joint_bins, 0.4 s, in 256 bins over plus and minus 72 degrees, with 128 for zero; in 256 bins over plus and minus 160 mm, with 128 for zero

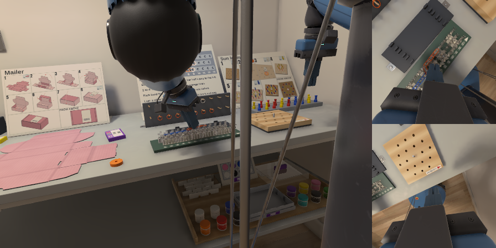R joints -5 -2 119 -1 -109 5, 435 -187 163, 14 0 -99, 0 -100 0, 2. L joints 7 -15 109 21 -76 -52, 412 179 62, 33 -31 -89, -68 -73 0, 1. Torso joints 755. Base. Camera -223 172 250, 96 5 -28, 2 -100 -8

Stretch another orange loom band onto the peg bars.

128 128 128 128 128 128 16 119 132 127 116 118 139 14 128 128 128 128
